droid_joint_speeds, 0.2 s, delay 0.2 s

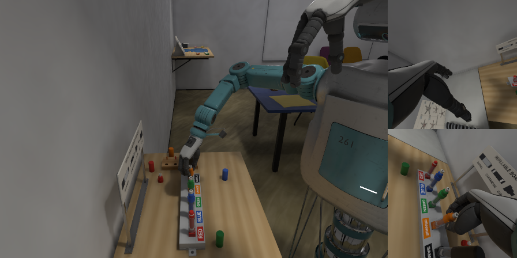R joints 58 85 -76 109 66 -33 19, 440 -414 918, -1 0 -100, 97 25 -1, 16, tips 10 30 124, 24 61 125, 7 61 126. L joints 123 7 -60 75 72 -115 61, 472 28 1383, 0 0 -100, -100 0 0, 96, tips 15 12 123, 21 -106 124, 4 -106 125. Torso joints 350. Base. Camera 834 252 1465, -48 -77 -43, -85 53 -1

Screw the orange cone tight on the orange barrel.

[-0.02, 0.01, 0.00, 0.02, -0.09, 0.03, 0.09, 0.99, 0.006, 0.015, -0.010, 0.002, -0.010, -0.004, -0.001, -0.004, -0.005, 0.00, 0.00, 0.00, 0.00, 0.00, 0.00, 0.00, 0.00, 0.000, 0.000, 0.000, 0.000, 0.000, 0.000, 0.000, 0.000, 0.000, 0.000, 0.000, 0.000, 0.00]
